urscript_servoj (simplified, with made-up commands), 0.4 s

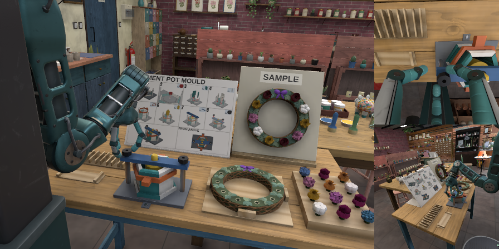R joints 20 -3 123 40 -104 120, 365 -34 130, 0 0 -100, -57 -82 0, 47, tips 0 -30 152, 27 15 152, -29 17 153. Torso joints 750. Base. Camera -360 -328 520, 92 12 -37, 14 -99 4
servoj([0.3501, -0.0502, 2.1397, 0.6912, -1.8172, 2.0918])
rq_move(175)
set_thumb([0.000, -0.030, 0.152])
set_index([0.027, 0.015, 0.152])
set_middle([-0.029, 0.017, 0.153])
set_torso([0.750])
set_base([0.000, 0.000, 0.0000])

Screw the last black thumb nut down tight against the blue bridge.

servoj([0.5066, -0.0803, 2.1694, 0.7674, -1.9561, 1.9216])
rq_move(178)
set_thumb([0.000, -0.031, 0.152])
set_index([0.026, 0.015, 0.153])
set_middle([-0.026, 0.016, 0.152])
set_base([0.000, 0.000, 0.0001])
